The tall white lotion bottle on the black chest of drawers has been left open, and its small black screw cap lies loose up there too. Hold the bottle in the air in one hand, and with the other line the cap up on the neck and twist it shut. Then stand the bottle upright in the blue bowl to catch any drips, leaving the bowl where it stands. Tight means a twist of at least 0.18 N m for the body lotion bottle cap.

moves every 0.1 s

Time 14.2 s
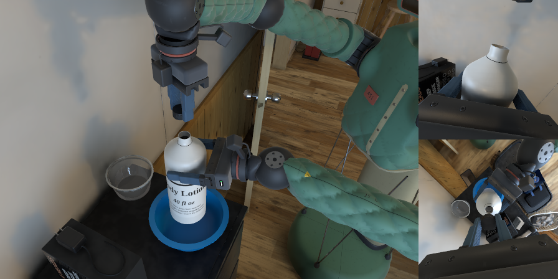C544 R488608383500600500561500421031e542598490 L483641384404514525526500597091e647632309

R502499503
hold
hold
R503504502
R503511502
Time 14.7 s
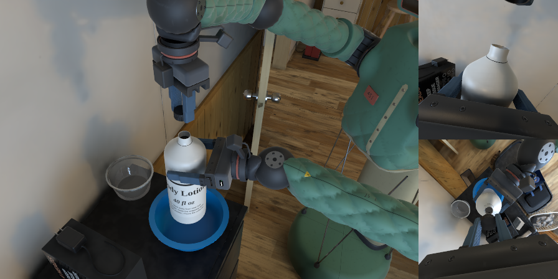C544 R489610383500600500561500421031e542598491 L483641384404514525526500597091e647632309

R503518502
R503522502
R502520502e496514493
R501514502
R503507501
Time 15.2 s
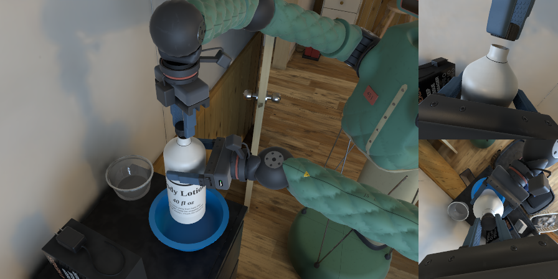C544 R489619383500600500561500421031e537602495 L483641384404514525526500597091e647632309

R503504502
R502501502
hold
hold
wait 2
R501500503
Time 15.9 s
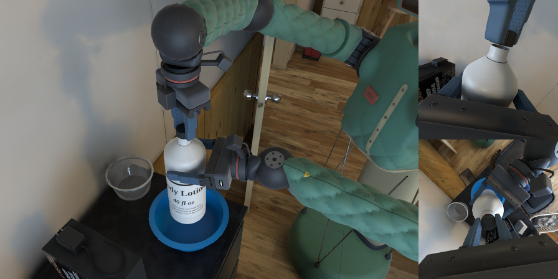C544 R489621382500600500561500421031e536603496 L483641384404514525526500597091e647632309

R501501503
R501502503
R501502502
R501503502
R501503502
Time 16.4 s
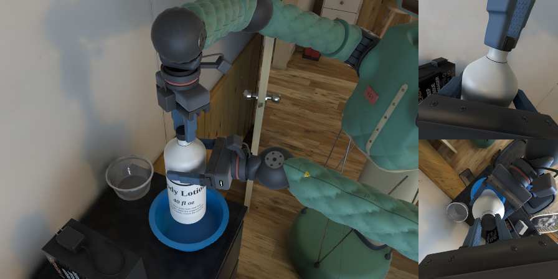C544 R489622383500600500561500421031e536604496 L483641384404514525526500597091e647632309

hold
hold
R502499503
hold
hold
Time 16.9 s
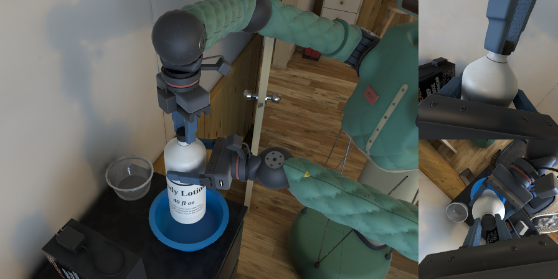C544 R489623383500600500561500421031e535604497 L483641384404514525526500597091e647632309

hold
hold
R501499502500502500500
R501500502500515500500
R502500501499530500500
R502500501499538501500
